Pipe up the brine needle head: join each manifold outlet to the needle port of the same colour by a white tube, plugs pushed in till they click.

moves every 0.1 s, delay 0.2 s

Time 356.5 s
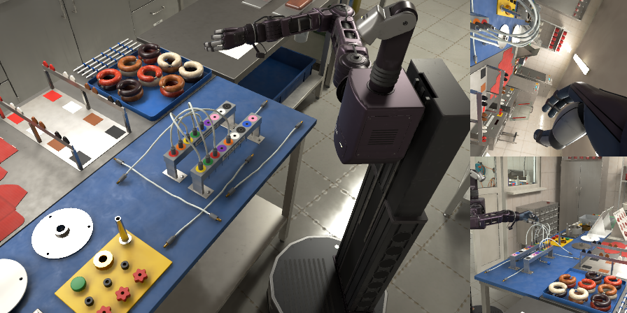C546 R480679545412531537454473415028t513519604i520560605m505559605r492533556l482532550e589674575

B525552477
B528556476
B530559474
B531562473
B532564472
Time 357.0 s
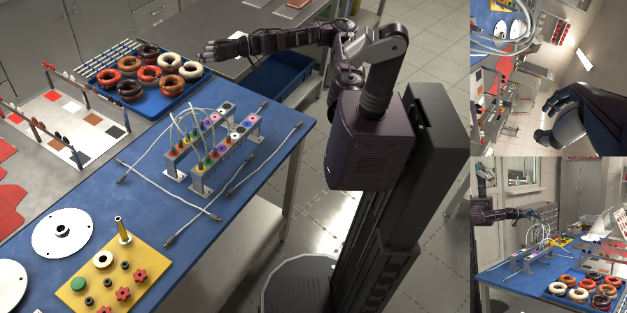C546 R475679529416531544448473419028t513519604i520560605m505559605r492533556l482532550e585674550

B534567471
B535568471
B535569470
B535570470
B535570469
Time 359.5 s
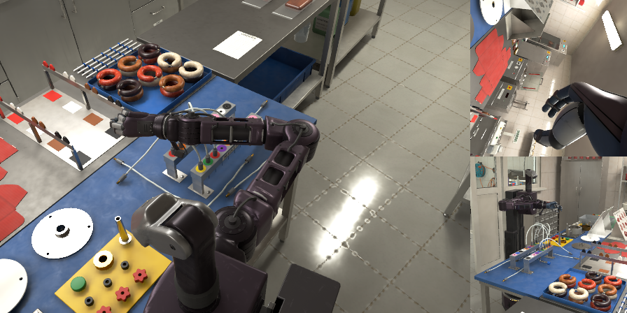C546 R428679452439531573421473446028t513519604i520560605m505559605r492533556l482532550e539674429

hold
hold
R498502498499502498500
R498506498497504496500
R497512497494507492500
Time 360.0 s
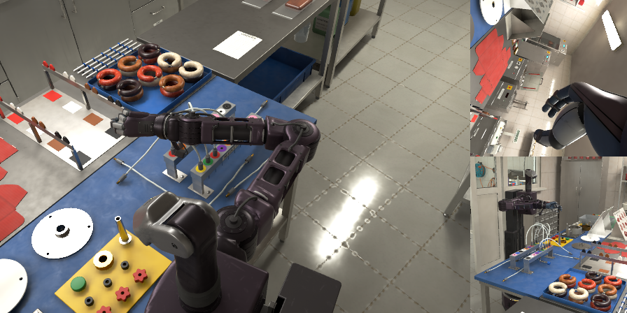C546 R428679452439531573421473446028t513519604i520560605m505559605r492533556l482532550e539674429

R495517495491510489500
R493524493487514485500
R492528492483518483500
R492531492480520483500
R491531494479521485500
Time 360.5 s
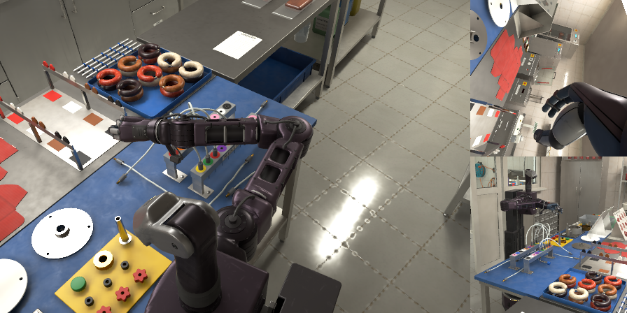C546 R427686451454547576411479459028t513519604i520560605m505559605r492533556l482532550e533673432

R492532497478523487500
R492532501479524490500
R491533509481527494500
R491535517484529497500
R490536525487531500500
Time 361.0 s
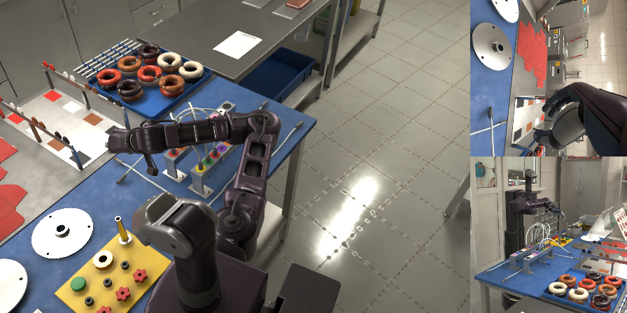C546 R425703449494578562400494498028t513519604i520560605m505559605r492533556l482532550e515674438

R490536530489532502500e471508502
R490536535491534504500e470508501
R491537537492535505500
R491537537493535506500
R491536536494534507500
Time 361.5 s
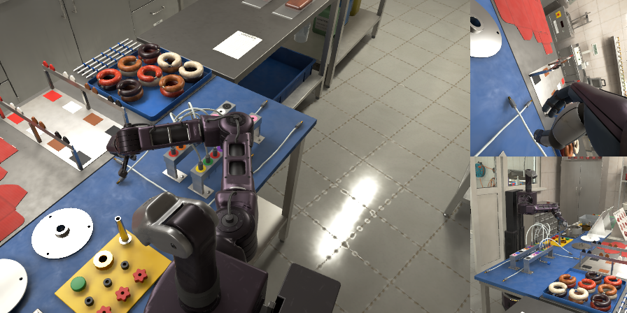C546 R421721461521590538413500549028t513519604i520560605m505559605r492533556l482532550e499678440

R492531532496530507500
R494526526497525506500
R496518518498517504500
R498511512500511503500
R499504506
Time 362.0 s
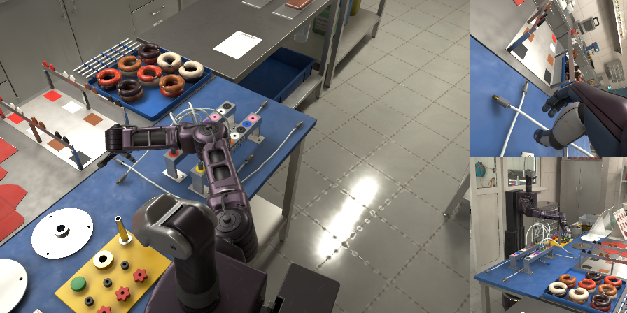C546 R417737476526595515449501586028t513519604i520560605m505559605r492533556l482532550e484685438

R500501501501502501500
hold
hold
hold
hold
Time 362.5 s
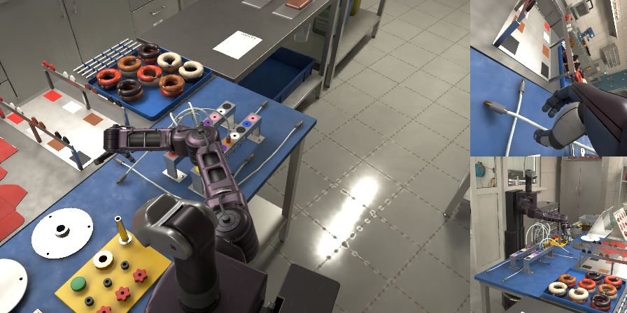C546 R416741479525596512458500591028t513519604i520560605m505559605r492533556l482532550e481686437

R501499499
R502498499
hold
R501498499
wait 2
R494505496501498498500
R486512493501496496500
R476522489503493494500
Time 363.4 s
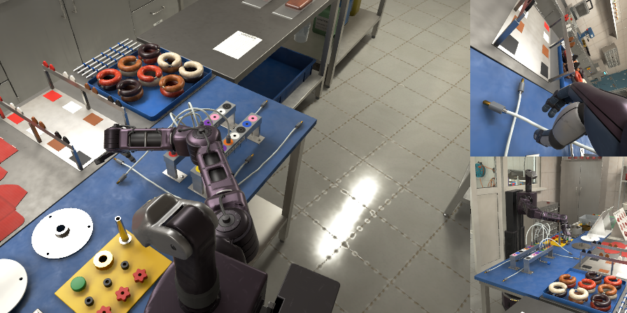C546 R417740480525596512458500591028t513519604i520560605m505559605r492533556l482532550e481686437

R470529487504492493500
R473533487504493493500
R481533490503495495500
R492529495
R500524499
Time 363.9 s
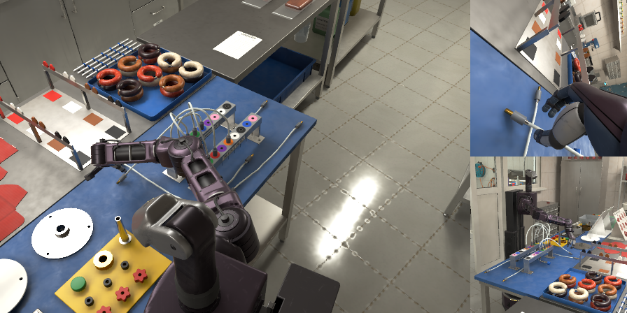C546 R406751476533593519450500586028t513519604i520560605m505559605r492533556l482532550e468692431

R504516501
R504510501500500500500
R502504500
hold
hold
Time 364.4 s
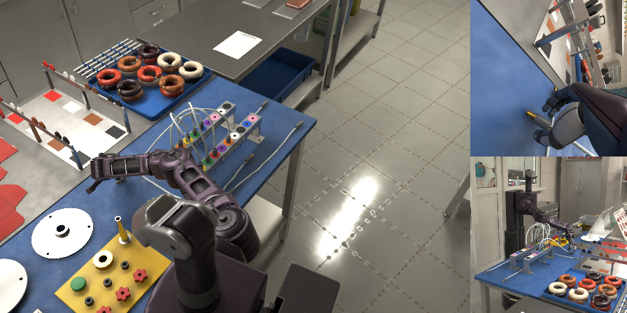C546 R405762475534592521448500585028t513519604i520560605m505559605r492533556l482532550e464698428

Rt500505500i500496500m500496500
hold
Ri500496500m500496500
Rt500504500i500496500m500496500
Ri500496500m500496500
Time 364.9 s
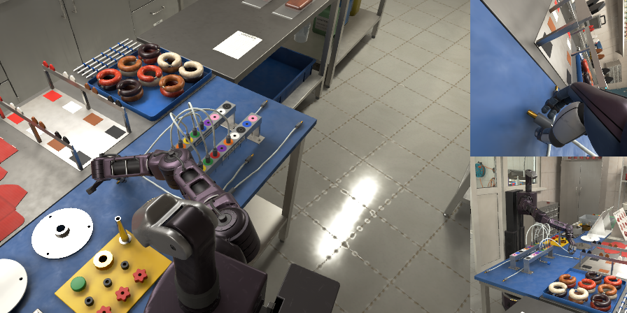C546 R405762476534592520448500585021t513523604i520556605m505556605r492533556l482532550e464698428

Rt500503500i500496500m500496500
Rt500504500i500496500m500496500
Rt500499500i500496500m500495500
Rt500504498i500499499m500499499
Rt501515495i499495498m500495497r500500498l500501499
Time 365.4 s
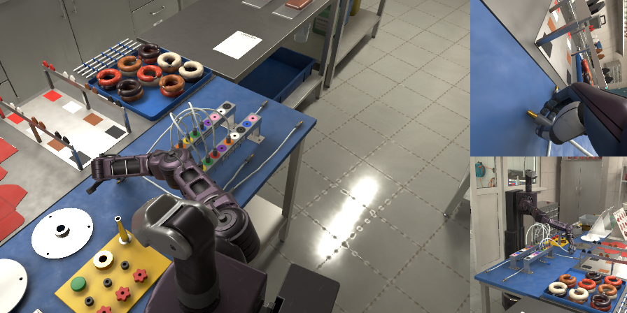C546 R405762476534592520448500585013t513526605i520551605m505551605r492533556l482532550e464698428

Rt502525491i498492497m500492496l500500498
Rt502525490i498489496m500489495r500500497
Rt502523491i498488496l500500498
Rm499487494r500500498l501500498
Rr500500498
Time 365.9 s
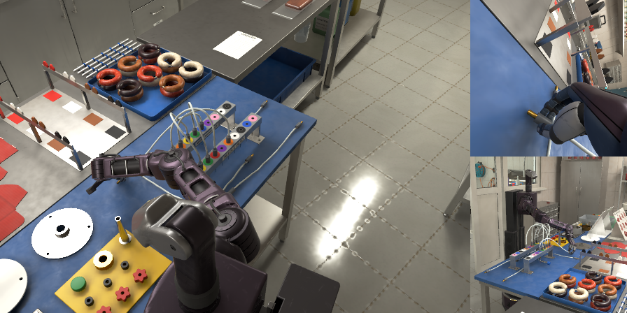C546 R405762475534592520448500585010t513529604i520551605m506551605r492533553l482533548e464698428

Rt503523490r500500498l500501498
hold
Rr500500498l500500498
R501498498
R501496499r500501498l500501499
R500490499e501492502
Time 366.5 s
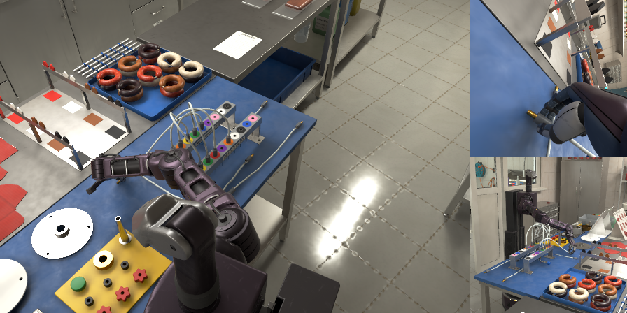C546 R405762475534592520448500585010t513528604i519551605m506551605r492533550l482533544e464698428

R500483499
R501474498501498500500
R502468498502494499500r499501499l500501499
R503461498504489498500
R504456498506483496500
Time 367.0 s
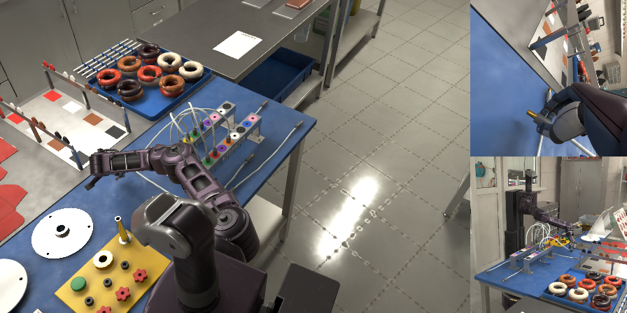C546 R405755475534592522446500584010t513528604i519551605m506551605r492534548l482535544e466694429

R505453498508477496500
R506452498510473496500
R508451498512470496500e540478513
R508452497513469497500e540477511
R508450497513468499500
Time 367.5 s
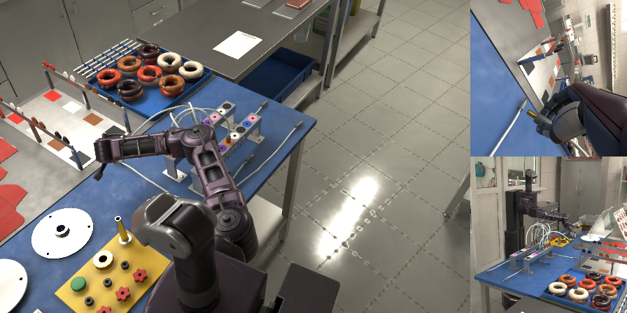C546 R407734476528586543421494561010t513528604i519551605m506551605r491535547l482535543e478685436

R509451497513469501500
R509450499513469502500
R509453499512470503500
R508456499511472504500
R507463499509477504500
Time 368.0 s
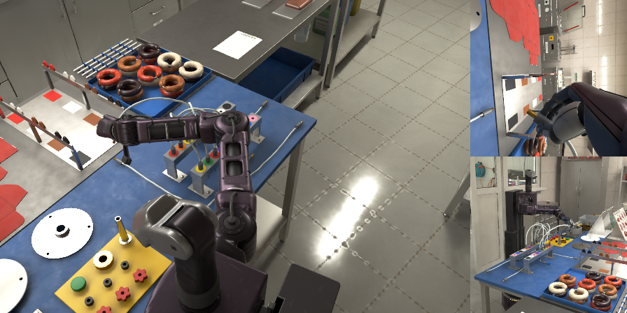C546 R410710476498573568402486512010t514528604i519551605m506550605r491535547l482535543e499676440

R505471500507482504500t501522491r500501499
R503481500505489503500
R501489500503494502500
R500495499
R500498499500499500500
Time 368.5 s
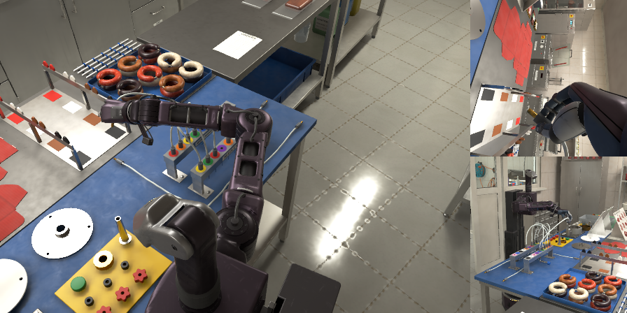C546 R412696476472563572404481479010t515528604i519551605m506550605r491536547l482535543e511674439

hold
Rt499523490m499489494
hold
hold
B499498499
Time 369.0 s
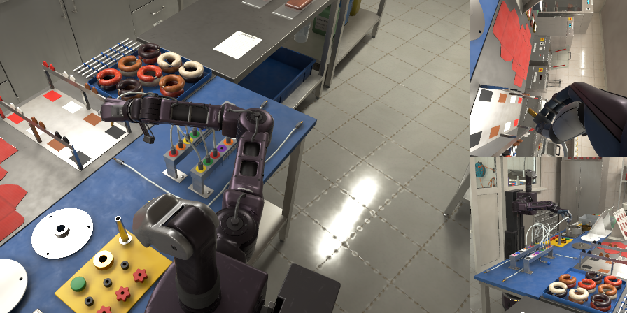C546 R412695477471563572404480478010t514528604i519551605m505550605r491536547l482535543e512674439

B497491494
B493482487
B489472480
B485464474
B481456468
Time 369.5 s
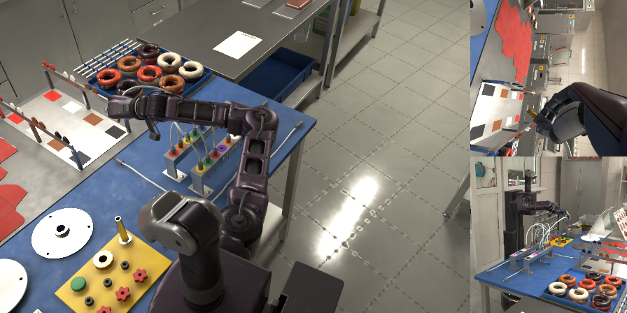C546 R419695481473563573404481480010t514528604i519551605m505550605r491536547l482535543e517674441

B479450463
B477445460
B476443459
B475442458
B475443458
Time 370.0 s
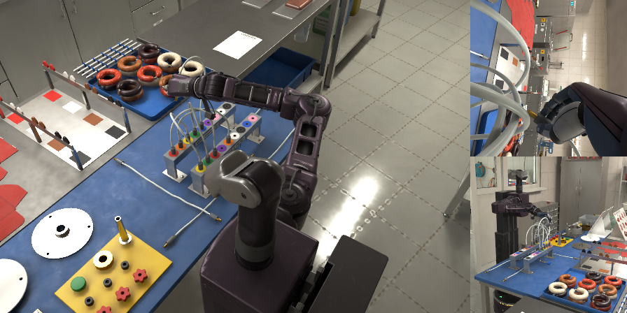C546 R461695508482563575402481492010t513528604i519551605m505550605r491536547l482535543e550674454

B476446459
B477449462
B480454466
B484461472
B488469478
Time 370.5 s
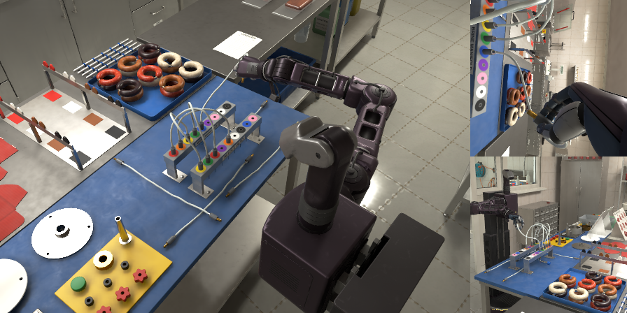C546 R512695530492563577402480506010t513528604i519550605m505551605r491536547l482535543e593674465

B491478484
Rt504522491i499491496m499486493 B495488491
hold
Rt508522491i499493497m498484492
hold
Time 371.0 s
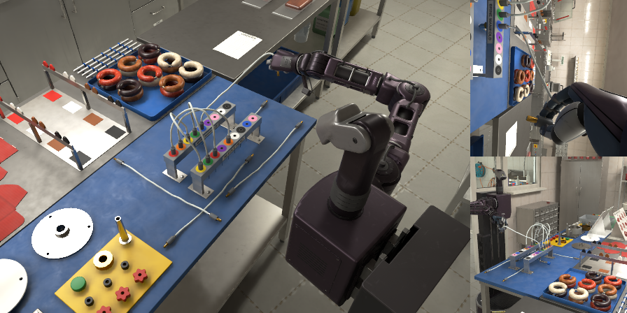C546 R535695537497563578403480512009t507529604i520548604m507553606r491536547l482535543e615674468

Rt509522491
hold
hold
hold
Rt508522491
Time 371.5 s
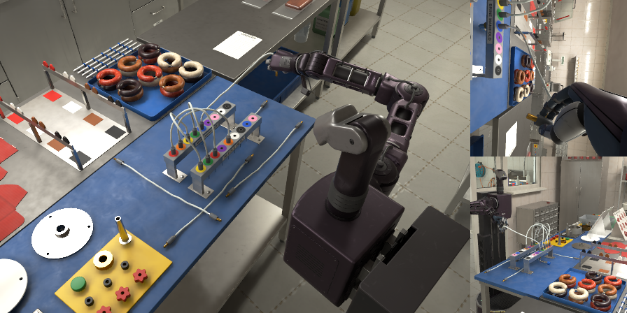C546 R534695538497563578403481512010t510528604i520549604m505552605r491536547l482535543e615674468

hold
hold
hold
R498499496502498499500
R495499493504496499500t507523491i498491497
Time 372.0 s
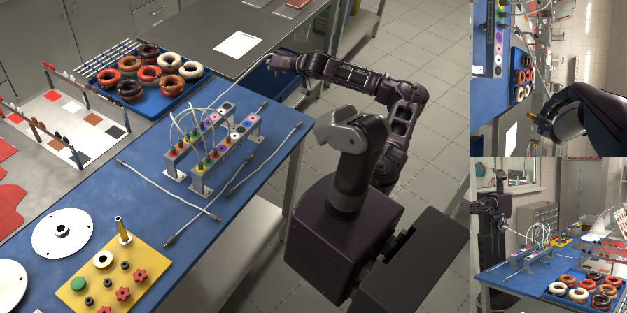C546 R534695537497563578403481512010t511528604i520549604m505551605r491536547l482535543e615674468

R491500487507492498500
R487500483510487497500
R482500476515482497500
R478500472518478497500
R476500469520475499500t503523490i499489496m500489494
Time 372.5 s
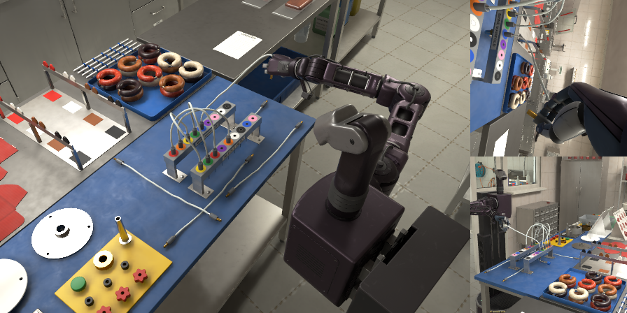C546 R530695533489555583401484497010t514528604i520550605m505550605r491536547l482535543e616674467

R474500468521473500500
R474501469522472503500
R474502469522472504500
R475501471520473506500
R477500473517474506500
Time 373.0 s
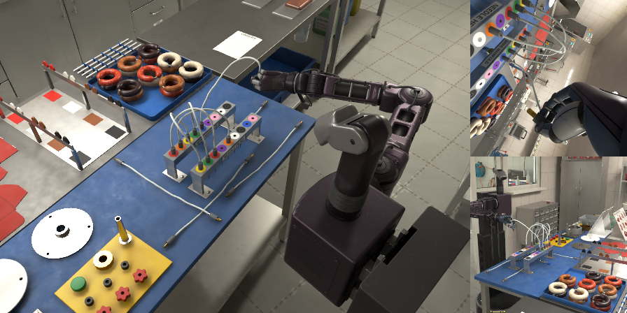C546 R518694519453525584412492453009t516528605i521550605m505549604r491536547l482535543e619676466

R481500477510476503500t500523490
R488499483503480498500
R496496490495485491500
R504495497489490484500
R510495504484495479500
